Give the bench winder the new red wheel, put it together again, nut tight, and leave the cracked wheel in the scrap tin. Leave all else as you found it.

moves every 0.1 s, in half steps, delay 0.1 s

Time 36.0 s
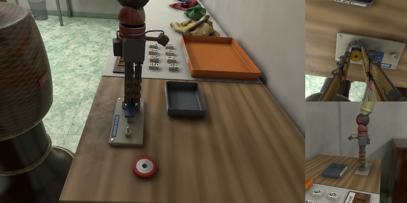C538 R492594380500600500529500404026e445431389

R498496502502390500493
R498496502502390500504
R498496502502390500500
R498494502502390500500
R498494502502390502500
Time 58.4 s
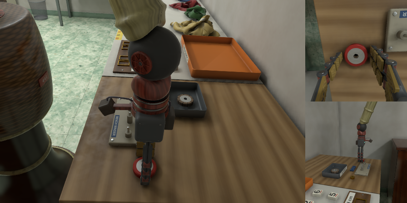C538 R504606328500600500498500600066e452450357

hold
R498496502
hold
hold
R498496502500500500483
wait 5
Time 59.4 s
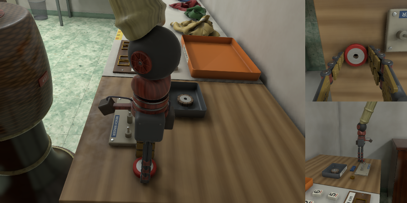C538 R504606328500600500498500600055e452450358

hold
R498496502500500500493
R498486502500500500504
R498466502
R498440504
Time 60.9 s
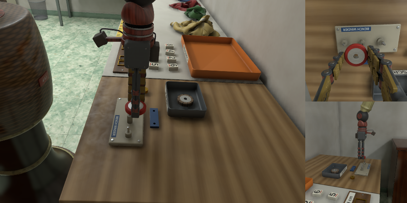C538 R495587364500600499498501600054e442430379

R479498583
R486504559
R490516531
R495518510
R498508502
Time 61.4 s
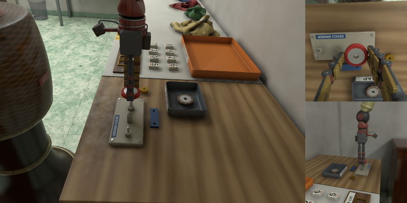C538 R491590380500600500498500600054e442428389

hold
hold
hold
hold
R500498498
R500498496
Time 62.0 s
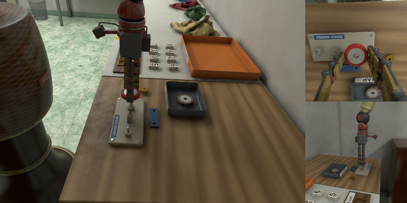C538 R491591381500600500498500600054e442429389

hold
hold
hold
R498500496
R500504494
R500508496
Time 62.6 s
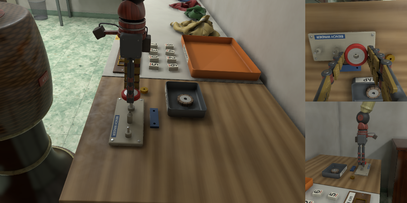C538 R491591380500600500498500600054e443429389

R500514498
R498526500
R498536500
R498534500
R498524498500500500510
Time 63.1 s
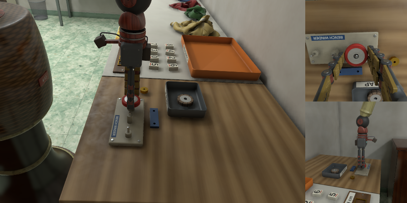C538 R492597380500600500497500600055e447434388

R498510498
R498500498
hold
hold
hold
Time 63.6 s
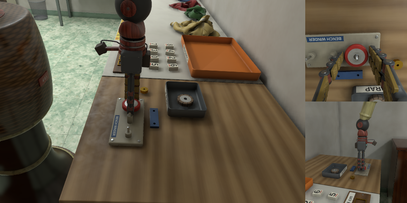C538 R492601380499600500498500600061e449437387

hold
Re510498501
hold
hold
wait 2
R498480500
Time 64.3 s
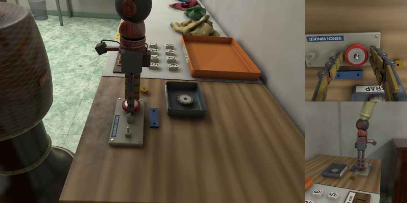C538 R492601380500600500498500600065e449436387

R500462498
R506446496
R514442493500500500535
R535456488
R555478481
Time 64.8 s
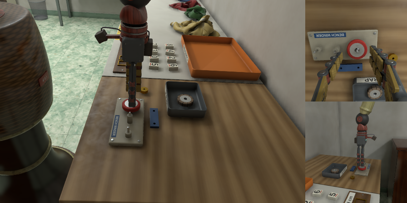C538 R493591379500600500497500600065e444430388

R565498478
R563512478
R543532483
R519546491
R504546498
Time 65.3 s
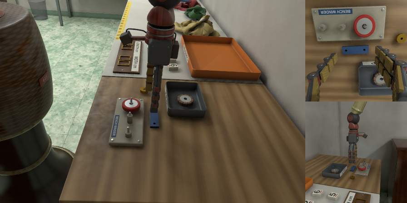C538 R509592374499600500497500600094e451436385

R500534500
R498516500
R498502500
hold
hold
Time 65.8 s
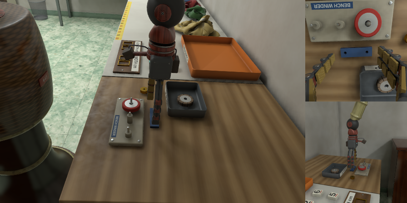C538 R509600373499600500497500600100e456442384

R500512500500498498495
R500526500
R498530500500498500500
R498522500
R496512500
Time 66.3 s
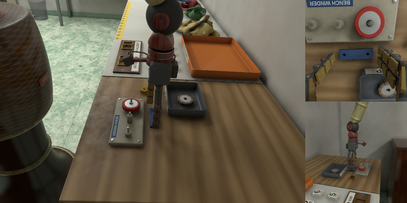C538 R510605373500600500497500600100e458445384

hold
hold
hold
hold
hold
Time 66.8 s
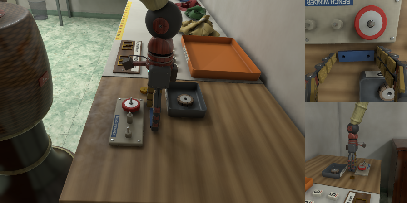C538 R509607374500600500496500600095e458447384

R498498500500500500483
hold
hold
hold
hold
hold
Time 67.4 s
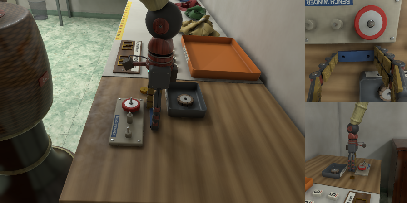C538 R509607374500600500496500600084e459447384

hold
R498496500500500500492
R500486500
R500466500
R496442500
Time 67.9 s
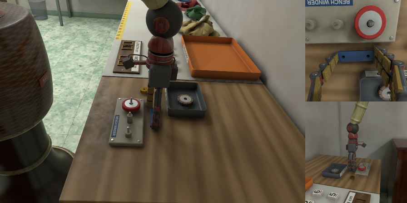C538 R510607374500600500496500600083e458446384

R490422499
R474422498
R450440497500502500500
R432468496500502502504
R428486496500502502500
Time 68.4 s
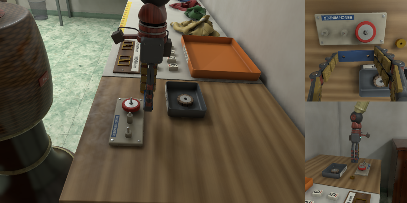C538 R502589373501600500497500600083e447432385

R442504496
R466516498
R488518499
R496508500
hold
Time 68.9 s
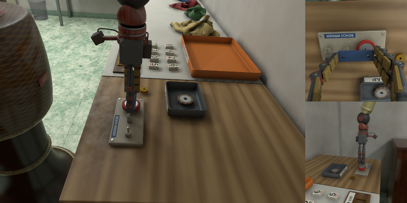C538 R492592373500600500497500600083e443430385

hold
hold
hold
hold
R496500500
R494504500
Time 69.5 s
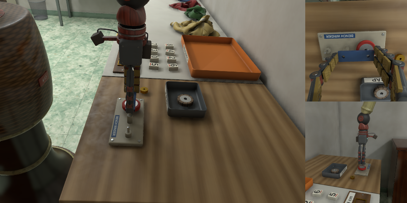C538 R492592373500600500497500600083e443430385

R496508500
R498510500
R498512500
R498514500
R498514500
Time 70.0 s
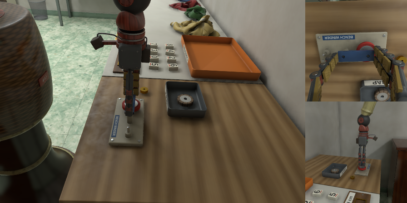C538 R491595373500600500497500600083e445432384

R498512500
hold
hold
R498498500500500500510
hold
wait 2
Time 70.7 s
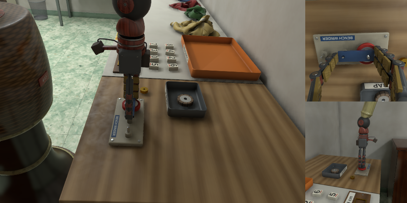C538 R491598373500600500497500600083e447434384

hold
hold
R500494498
R498476498
R498458500
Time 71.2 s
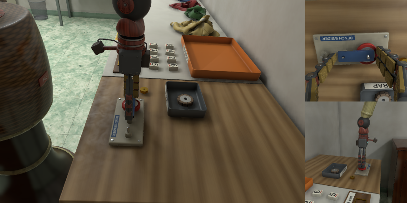C538 R491598373500600500497500600094e447434384

R500454508
R503462514500494500460
R503478518500474500460
R503490520500452500460
R506496532500430500500
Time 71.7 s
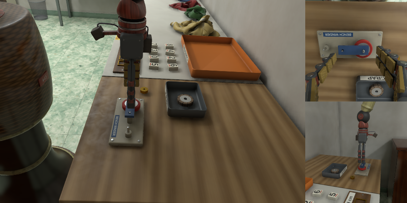C538 R492589375500600500493500600093e442428387

R511498545502416500500
R513498553502406500460
R514498557502402500465
R514496557502400500500
R514496557502400500500
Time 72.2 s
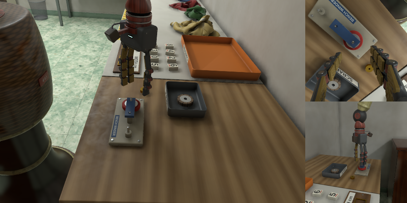C538 R495589388500600500422500562064e443429394

R515496555502400500500
R513498553502402500500
R511500543502406500500
R506502534502414500500
R503506524502432500500
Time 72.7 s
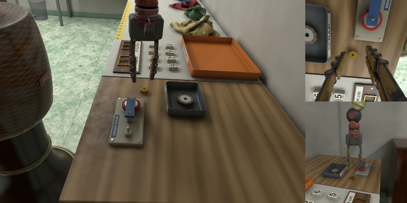C538 R499589402499600499403499475046e446430402

R503512518502446500500
R503526514502442500500
R501536512502432500500
R498536506502440500500
R500526500502456498500
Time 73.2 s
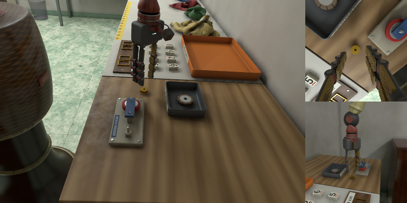C538 R501595408499600500436499423046e450434405

R498510496502476498500
hold
R498496498
R498498500
R498500500500500500493
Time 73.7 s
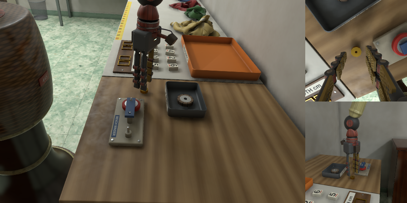C538 R501599408500600500453500412046e452437405

R496514498
R496528498
R496532498
R498524498
R498512498
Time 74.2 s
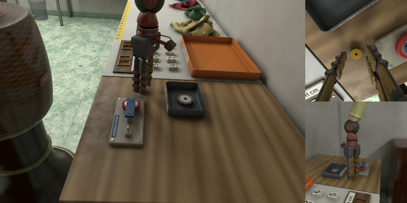C538 R500604408500600500453500412043e454441405

hold
hold
hold
hold
hold
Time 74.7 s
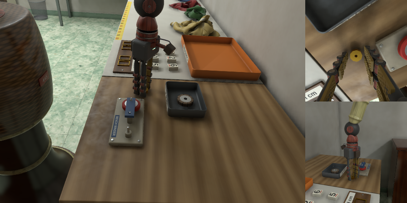C538 R500606408500600500453500412039e455442405

R498498500500500500481
hold
R498496498
hold
hold
hold
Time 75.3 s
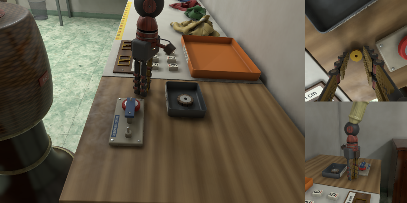C538 R500606408500600500453500412035e455442406

hold
hold
R498498500500500500492
hold
R498486498
